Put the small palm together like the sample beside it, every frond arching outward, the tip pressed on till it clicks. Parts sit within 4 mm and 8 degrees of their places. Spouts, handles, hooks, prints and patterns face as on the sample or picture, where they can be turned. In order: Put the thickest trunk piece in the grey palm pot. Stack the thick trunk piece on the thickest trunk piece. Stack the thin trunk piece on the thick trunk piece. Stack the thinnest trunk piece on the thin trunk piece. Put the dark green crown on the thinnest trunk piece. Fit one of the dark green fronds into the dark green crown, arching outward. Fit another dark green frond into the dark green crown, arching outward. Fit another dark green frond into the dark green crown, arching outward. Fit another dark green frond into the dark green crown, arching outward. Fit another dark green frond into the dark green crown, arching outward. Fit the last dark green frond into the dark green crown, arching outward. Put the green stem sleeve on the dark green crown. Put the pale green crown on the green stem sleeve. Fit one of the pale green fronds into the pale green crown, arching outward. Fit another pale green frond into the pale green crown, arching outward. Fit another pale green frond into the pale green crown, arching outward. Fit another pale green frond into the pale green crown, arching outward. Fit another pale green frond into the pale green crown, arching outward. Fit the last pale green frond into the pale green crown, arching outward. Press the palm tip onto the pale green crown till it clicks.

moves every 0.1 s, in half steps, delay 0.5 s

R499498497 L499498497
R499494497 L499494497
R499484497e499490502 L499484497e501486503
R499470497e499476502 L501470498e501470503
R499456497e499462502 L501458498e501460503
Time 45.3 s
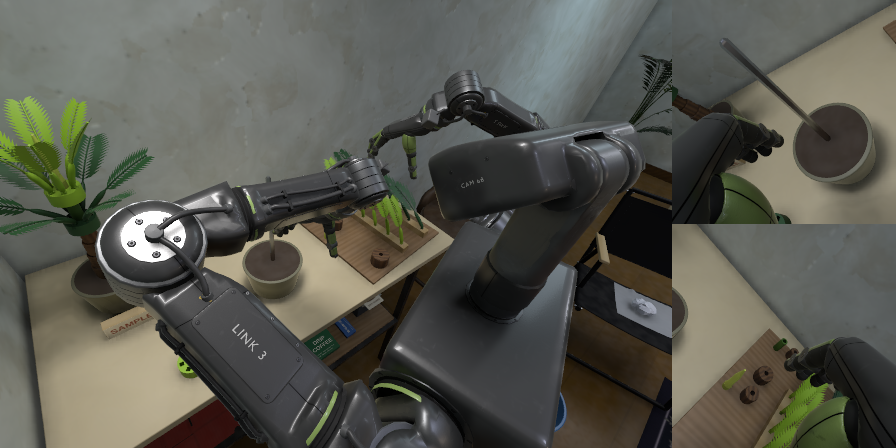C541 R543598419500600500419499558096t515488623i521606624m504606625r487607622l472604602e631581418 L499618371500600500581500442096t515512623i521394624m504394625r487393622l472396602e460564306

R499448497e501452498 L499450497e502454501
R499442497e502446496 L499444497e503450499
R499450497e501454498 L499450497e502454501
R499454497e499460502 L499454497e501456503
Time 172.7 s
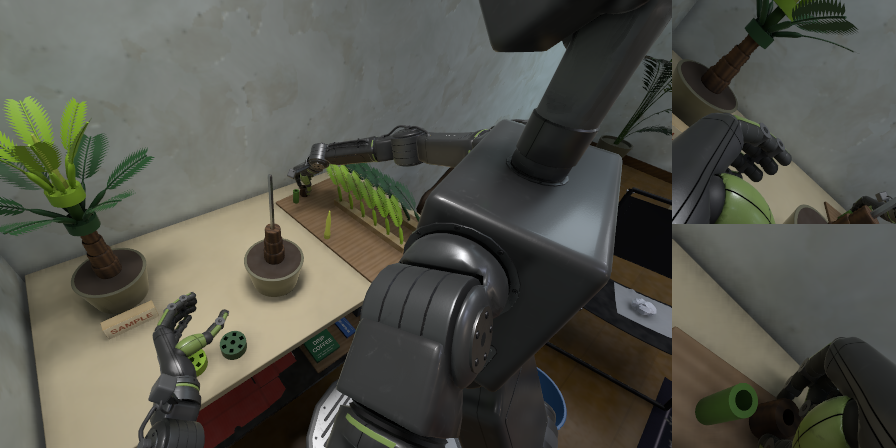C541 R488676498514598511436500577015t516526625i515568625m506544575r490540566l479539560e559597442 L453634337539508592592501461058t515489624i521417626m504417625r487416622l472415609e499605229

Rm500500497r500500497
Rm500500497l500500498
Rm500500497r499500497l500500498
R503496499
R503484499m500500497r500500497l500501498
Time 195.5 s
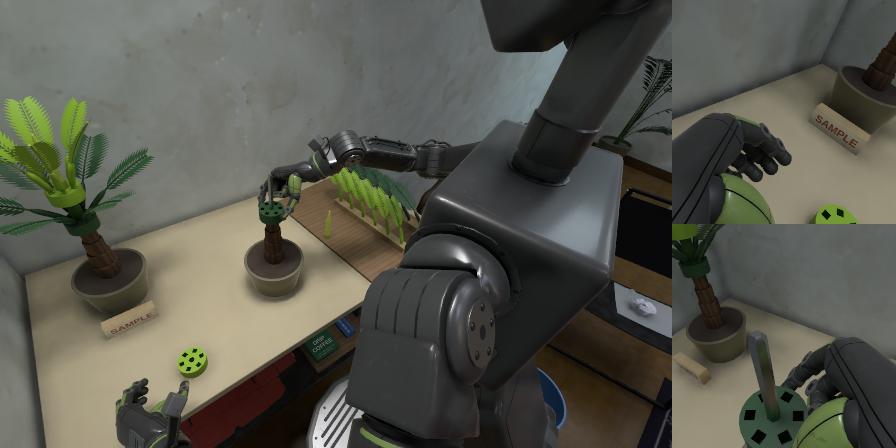C541 R474622400463577447418500557036t516512624i515580625m507545562r489543556l478542551e579607443 L435664313496557582600500505058t515489624i521417626m504417625r487416622l472415609e509606226

hold
hold
R502498501
hold
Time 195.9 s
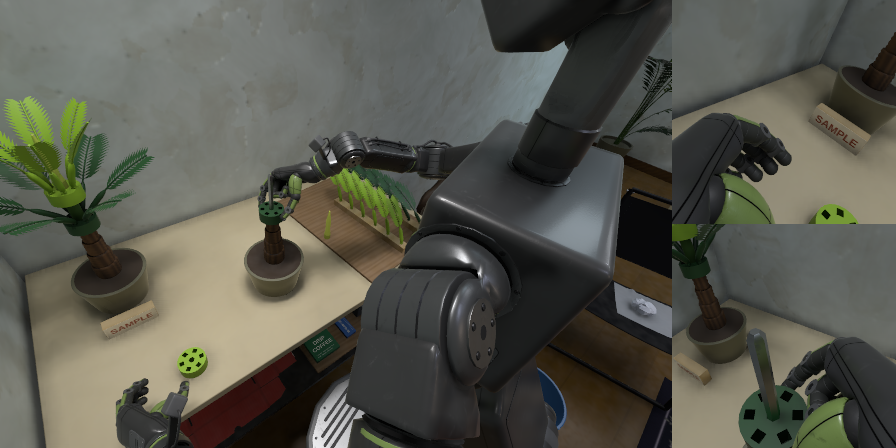C541 R474622400463576447418500557036t516512624i516580625m507545562r489543556l478542551e579608443 L435664313496557582600500505058t515489624i521417626m504417625r487416622l472415609e509606226

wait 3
Rt500509499i501492499
Rt500501500i500499500
Rt500498500i500502500
Rt500496500i500504500
Rt500496500i500505500
hold
Rm500499504r500498504l500499503
Rt499500500m500498507
R507494505m500499508r500498507l501498506
R512484512m500499507r500500504l501499503
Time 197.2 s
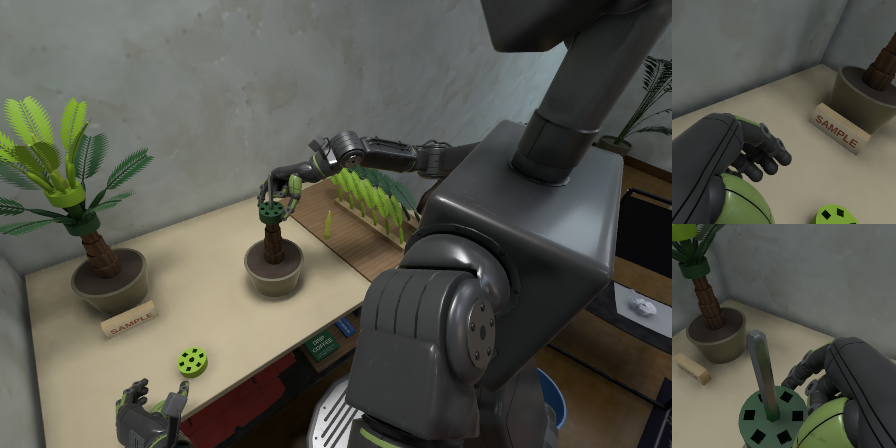C541 R474622400463576447418500557040t516509624i515583625m507545562r489543556l478542551e579608443 L435664313496557582600500505058t515489624i521417626m504417625r487416622l472415609e509606226

R518472519m500500505r500500504l500500503
R520464524l500500502
R521462527r500500502
R518468523r500500502
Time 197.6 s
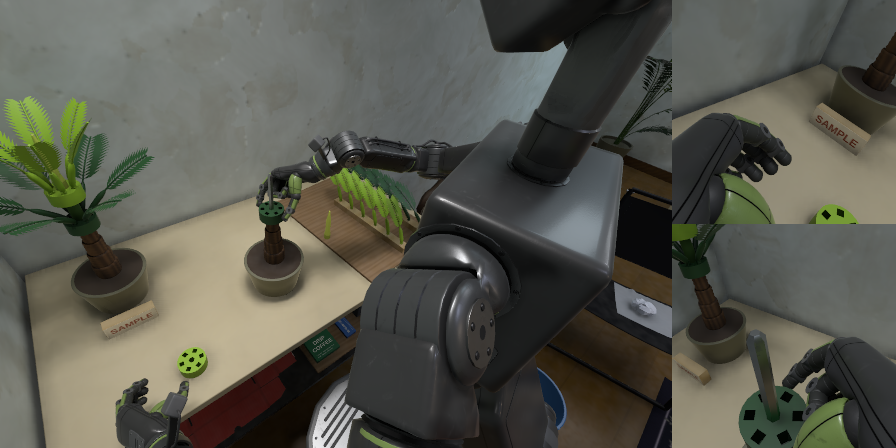C541 R474622400463576447418500557043t516507624i515586625m507544567r490541559l478541553e579608443 L435665313496557582600500505058t515489624i521417626m504417625r487416622l472415609e509606226

R513478516l501500501
R506488507r500499501
Rr500499501
Rl500499501
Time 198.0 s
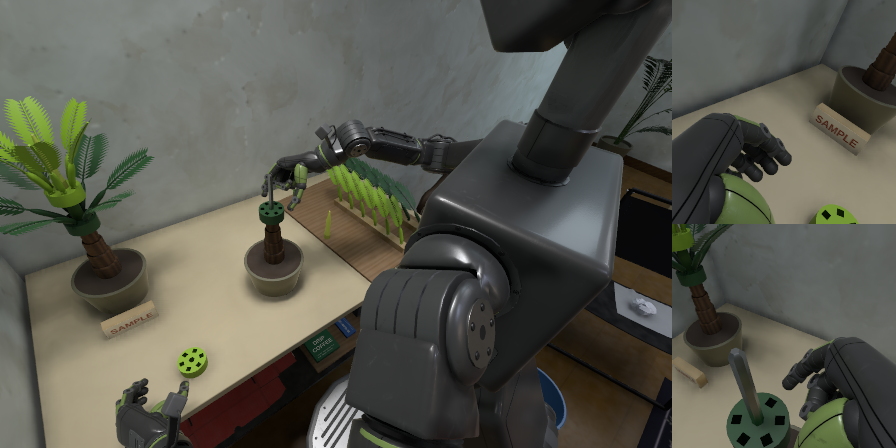C541 R477617403463576447418500557043t515507624i515586625m507543573r490541563l478540557e582605446 L435664313496557582600500505058t515489624i521417626m504417625r487416622l472415609e509606226

hold
hold
R510498517498502499500t500505500i500495500
R516496538497502497500t500512500i500488500
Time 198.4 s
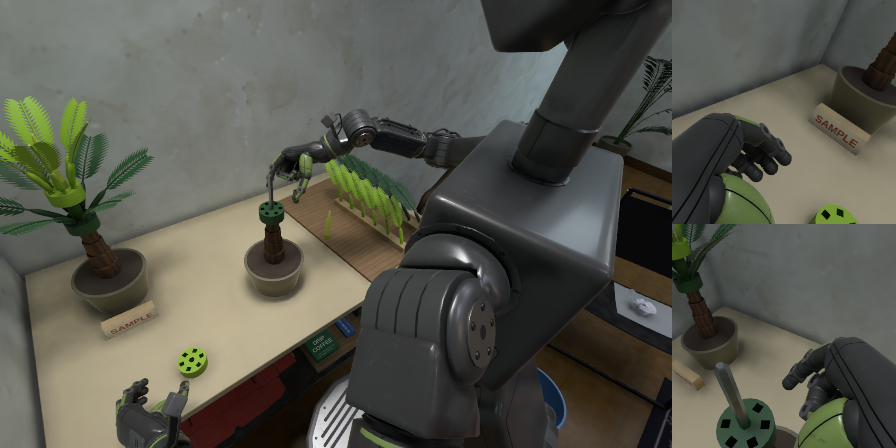C541 R480612407463576447418500557043t515507624i515586625m507543574r490541565l479540559e584601448 L435664313496557582600500505058t515489624i521417626m504417625r487416622l472415609e509606226

R527494558496504494500t500512500i500488500
R538494573496506489500t500510500i500488500
R555500585492510483500t500509500i500490500
R568502590489514480500t500508500i500495500
R579506589488514477500t500502500i500496500m499500501
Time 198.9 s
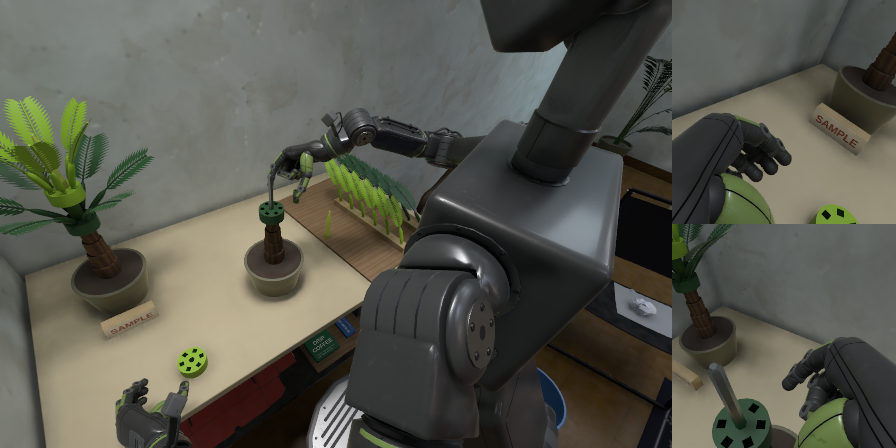C541 R480612409463576447418501558039t515509624i515584625m507543574r490540566l478539559e585601448 L435665313496557582600500505058t515489624i521417626m504417625r487416622l472415609e509606226

R586510583486514477500t500503500e574454506
R592516575486516477500t500501500i500497500
R595518567485516478500t500506499i500493499m500500498r500500499l501500499
R598522560485514478500t500502499i500497499m500501500r501500500l501500500
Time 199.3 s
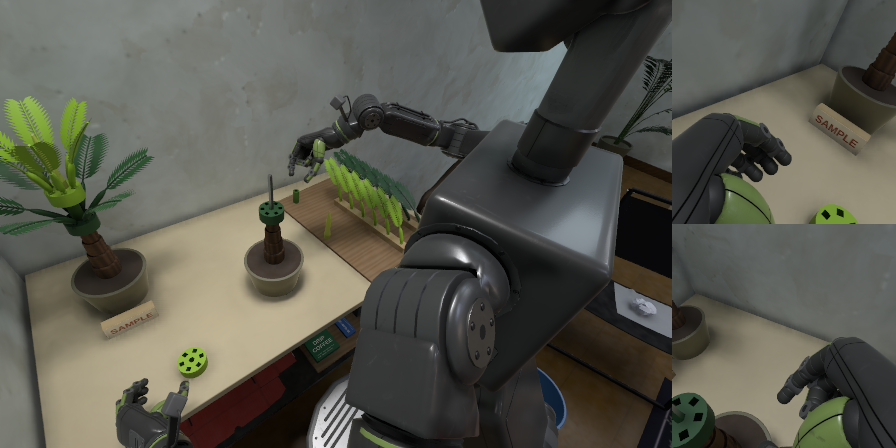C541 R490612426467577445423512562019t515522624i515569625m507543574r490540566l478539559e596595451 L435664313496557582600500505058t515489624i521417626m504417625r487416622l472415609e509606226

R601526555484514478500t500507498i500493498m500500499r500500499l501500499
R604530547484516478500t500499501i500503501m500500501r500500501l500500501
R605532544483516479500i499504501
R606536537483514479500
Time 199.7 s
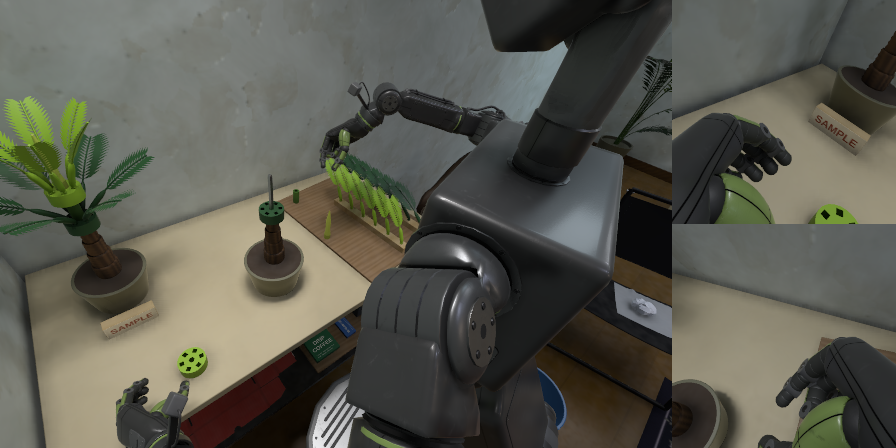C541 R509615443474576441434531568014t515526624i516567625m506543574r490540566l478539559e612586452 L435664313496557582600500505058t515489624i521417626m504417625r487416622l472415609e509606226

R608538534480514480500
R605542528480516480500
R605544524482516481500
R607548520483512484500
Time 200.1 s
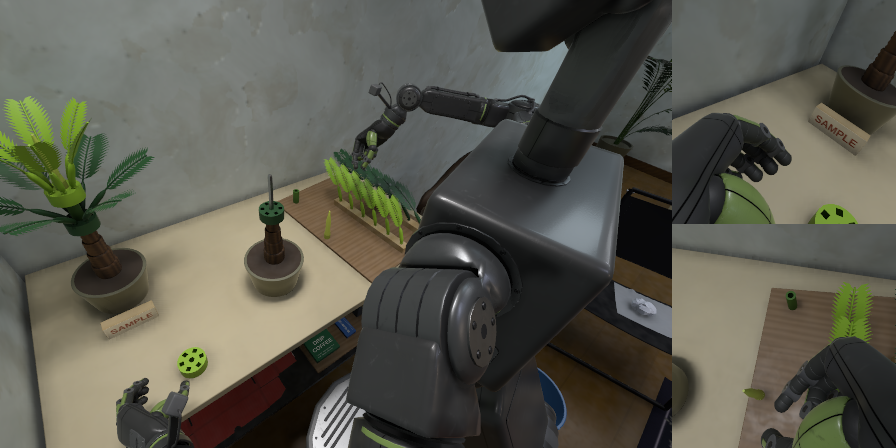C541 R532621454478572434449549570009t515530624i516563625m506543573r490540566l479539559e628576449 L435664313496557582600500505058t515489624i521417626m504417625r487416622l472415609e509606226

R604552517486510487500
R604558512491508492500
R599560508495504496500
R591570507
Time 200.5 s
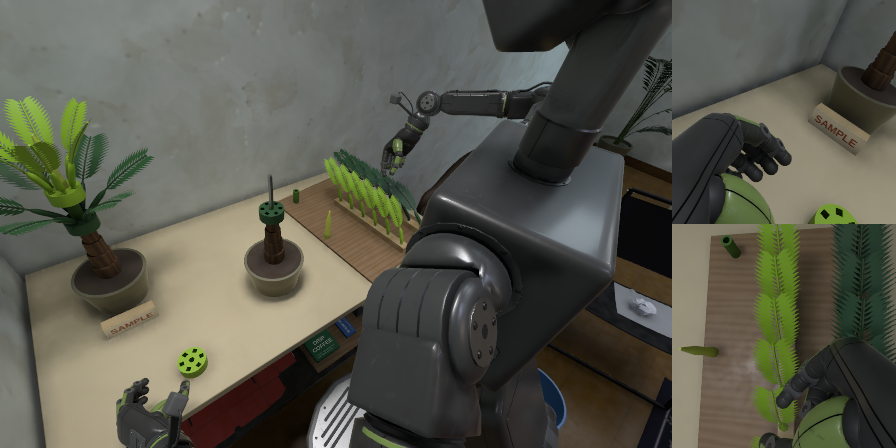C541 R553628461480566427463564568012t515527625i515566625m506543574r490540566l478539560e638565444 L435664313496557582600500505058t515489624i521417626m504417625r487416622l472415609e509606226

R576576505
R540576504
R501568507501500498500 L498500499
R481548505 L498500499498500499500
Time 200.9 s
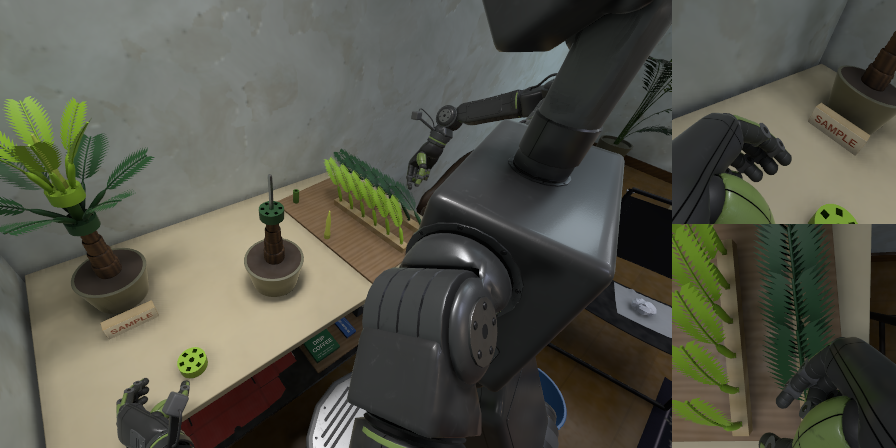C541 R579642464479559422475574562012t515527625i515566625m506543574r490540566l478539560e642557441 L435664313496557582600500505058t515489624i521417626m504417625r487416622l472415609e509606226

R477528503
R484510502
hold
hold
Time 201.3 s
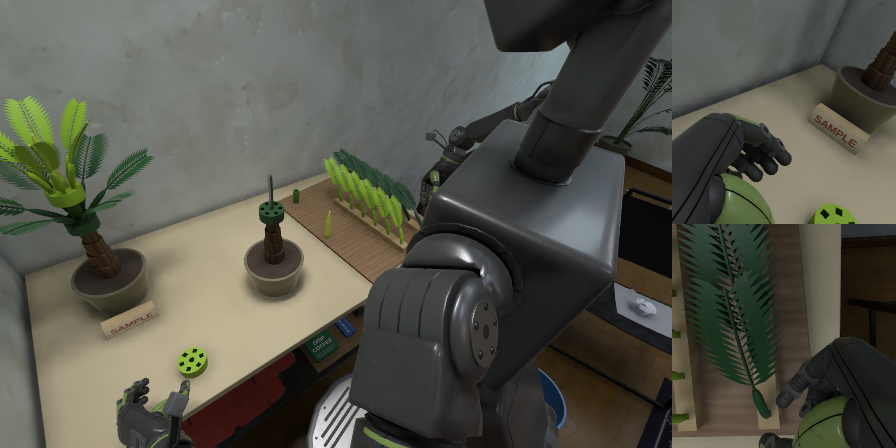C541 R592658466480558421476575562012t515527625i515566625m506543574r490540566l478539560e641560442 L435664313496557582600500505058t515489624i521417626m504417625r487416622l472415609e509606226

hold
hold
hold
R496500498
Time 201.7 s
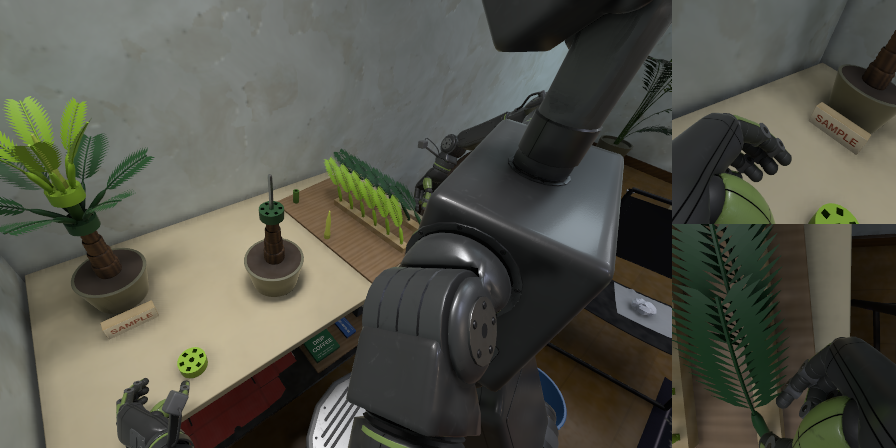C541 R588664467480559422476575562012t515527625i515566625m506543574r490540566l478539560e639567444 L435664313496558581600500505058t515489624i521417626m504417625r487416622l472415609e508606226

hold
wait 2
R494506489
R487514479502500501500
R489518476
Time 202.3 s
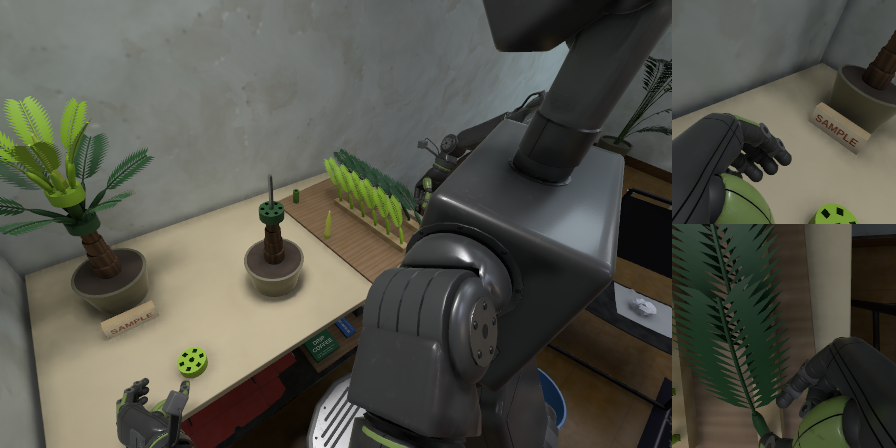C541 R588664466480559422476575562012t515527625i515566625m506543574r490540566l478539560e639567444 L435664313496558581600500505058t515489624i521417626m504417625r487416622l472415609e508606226

R492514479
R495508487
hold
hold
hold
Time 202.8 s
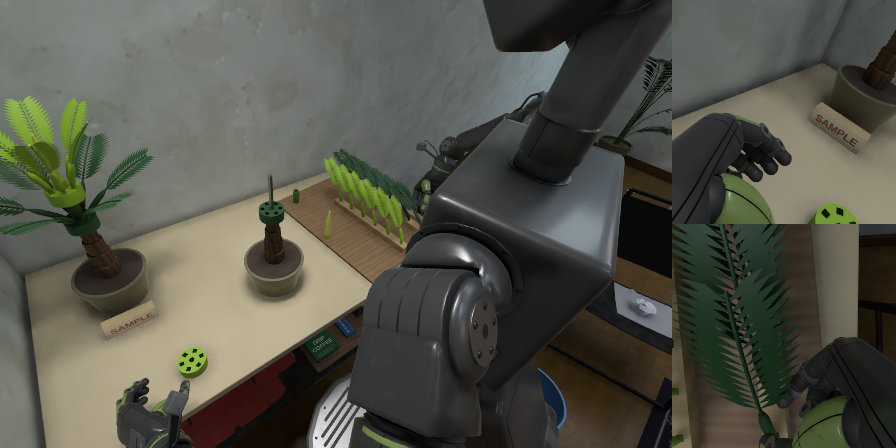C541 R587666464480559422476574562012t515527625i515566625m506543574r490540566l478539560e639568444 L435664313496558581600500505058t515489624i521417626m504417625r487416622l472415609e508606226

Rt500507500i500495500
hold
Ri501495500
Rt500506500i501494500
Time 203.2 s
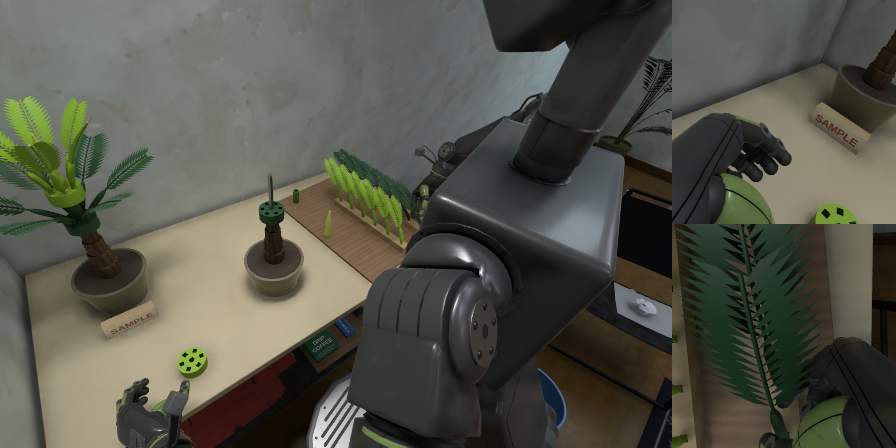C541 R586668462480559422476574563012t515527625i515566625m506543574r490540566l478539560e639568444 L435664313496558581600500505058t515489624i521417626m504417625r487416622l472415609e508606226

Rt500505500
Rt500503500i500495500
Rt500504499i500497499
Rt500508497i501493497m500500499r500500498l500500498
Rt501512496i502489496m500500497r500500497l501500497
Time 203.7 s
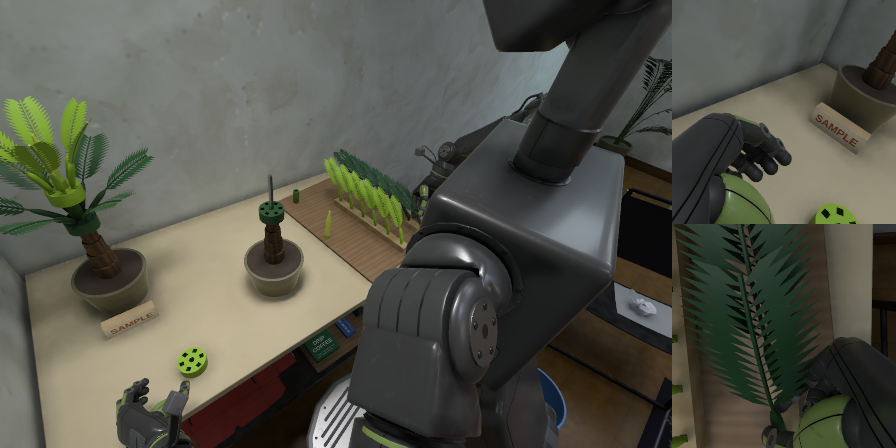C541 R586668462480559422476574563003t515534625i516561626m506543574r490540566l478539560e639568444 L435664313496558581600500505058t515489624i521417626m504417625r487416622l472415609e508606226

Rt501513496
Ri502488496m500500497r500500497l501501497
Rt501512496m500500497r500500497
Rm500500497l501501498
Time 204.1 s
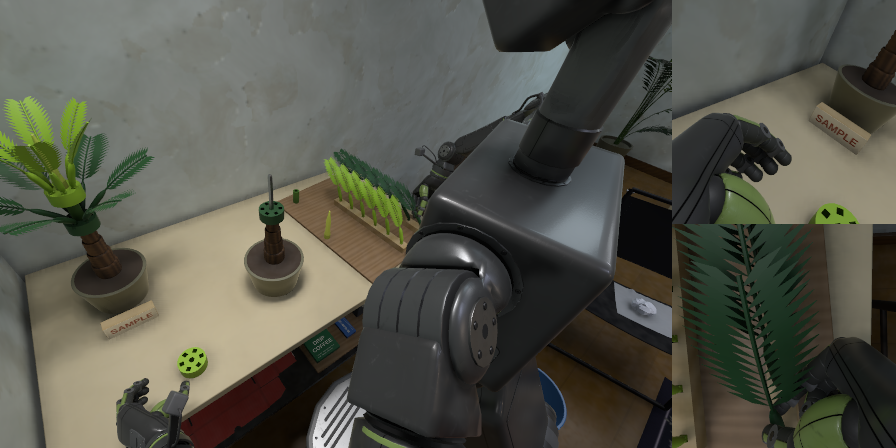C541 R586668462480559422476574563001t515535625i516559626m506543574r490540566l478539560e639568444 L435664313496558581600500505058t515489624i521417626m504417625r487416622l472415609e508606226

Rm500500497r500500497l500500498
hold
R500490500m500500497r500500497l500500498
R500478500
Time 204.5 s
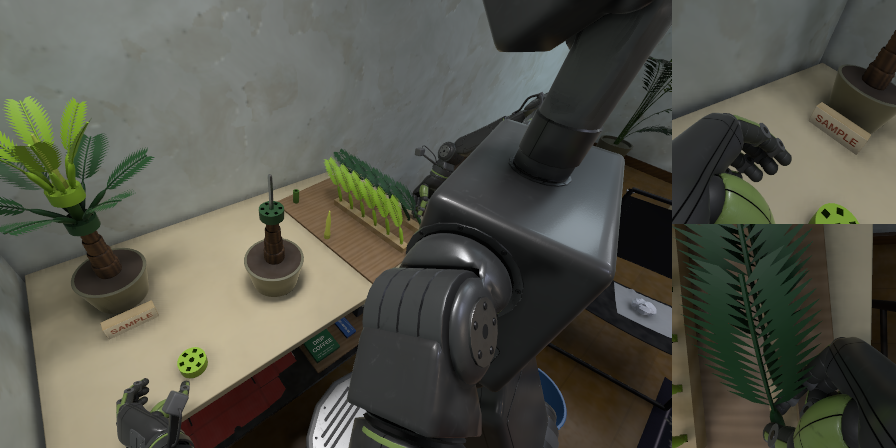C541 R586668462480559422476574563000t515536625i516558625m506544571r490540563l479539556e639568444 L435664313496558581600500505058t515489624i521417626m504417625r487416622l472415609e508606226

R498468499m500500497r500501498l500501498
R498464499
R493458495m500501498r500501498
R485448489
